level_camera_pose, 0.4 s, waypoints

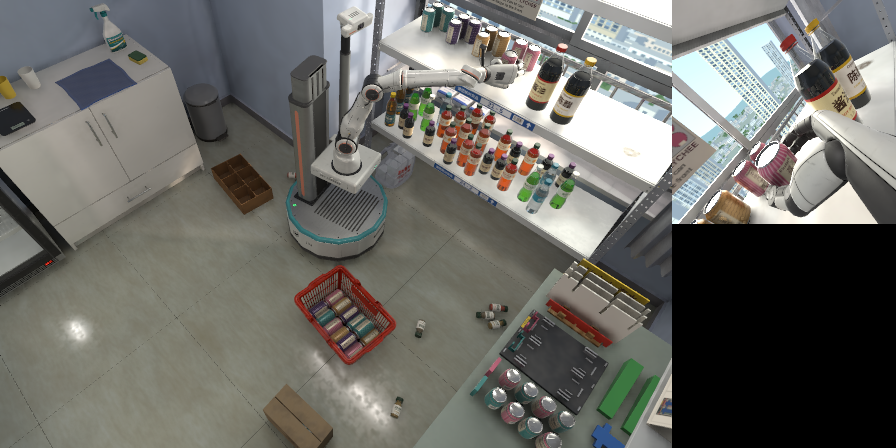R 788 1140 1745, 38 27 88, 92 1 -40, 58, tips 21 25 177, 34 104 178, 9 106 178, -14 61 80, -31 60 73. Base. Camera 2333, 0 81 59, 100 -1 0
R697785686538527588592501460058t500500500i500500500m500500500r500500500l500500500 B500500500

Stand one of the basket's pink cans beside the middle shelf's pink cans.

R710789695540526588591496459044t504532494i498484496m499484495l501500500
